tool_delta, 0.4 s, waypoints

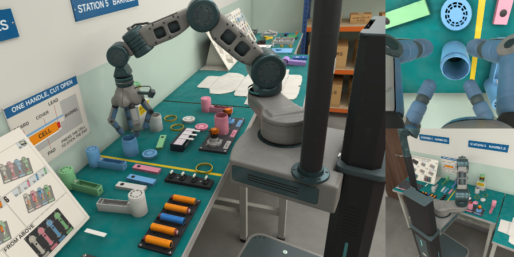R -249 489 1009, 1 100 0, -92 1 -40, 65, tips 0 -42 158, 42 0 157, 0 42 157, -42 0 158. Base. Camera 592, -4 45 89, 100 8 0

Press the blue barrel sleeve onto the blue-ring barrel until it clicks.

R493521504499499500499t500500500i500500500m500499500r500500500 B500500500
